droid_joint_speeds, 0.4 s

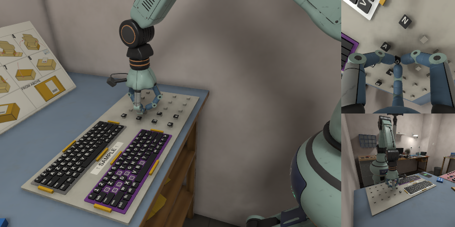R joints 11 38 93 3 40 68, 511 -102 30, 1 0 -100, 16 -99 0, 13, tips 0 -15 132, 13 7 132, -12 7 132. Torso joints 249. Base. Camera 180 513 435, 31 -80 -52, -94 -35 -2

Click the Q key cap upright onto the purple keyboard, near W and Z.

[-0.30, -0.12, 0.25, -0.07, -0.14, -1.26, 1.00, 0.000, 0.000, 0.000, 0.000, 0.000, 0.000, 0.000, 0.000, 0.000, 0.000, 0.000, 0.000, 0.000]
